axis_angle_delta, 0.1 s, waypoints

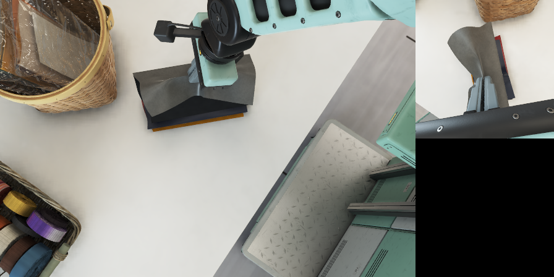R 637 42 155, 23 23 -95, 71 -71 0, 2. Camera 480 217 853, 10 -13 -99, -82 -57 -1

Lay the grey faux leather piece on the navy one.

position: 2.0 -2.0 -10.0; rotation: -0.50 0.86 -0.06 0.5; gripper: 0.0
